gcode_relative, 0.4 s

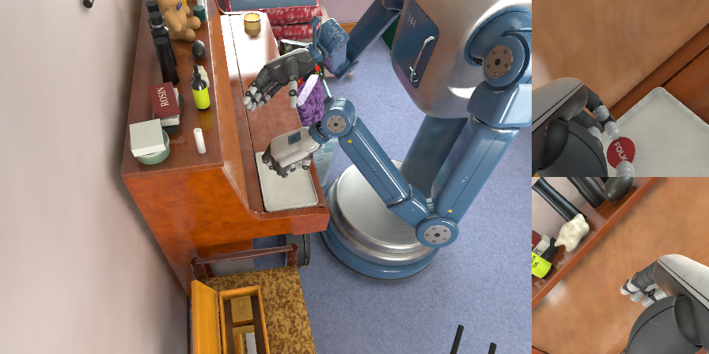R 583 11 974, 44 82 -36, 78 -55 -31, 136, tips 21 -16 175, 30 148 177, 6 149 178, -18 150 173, -40 147 146. L 547 133 790, -1 -1 -100, -99 13 1, 21, tips 24 -37 155, 24 -95 156, 9 -64 91, -14 -60 81, -31 -59 74. Camera 717 801 1652, -9 -60 -80, -99 16 0

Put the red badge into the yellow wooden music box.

T1 G91 G1 X0.0 Y-0.1 Z0.0
T2 G91 G1 X1.4 Y4.4 Z1.5 A-0.1 B-0.4 C0.5 S5.5
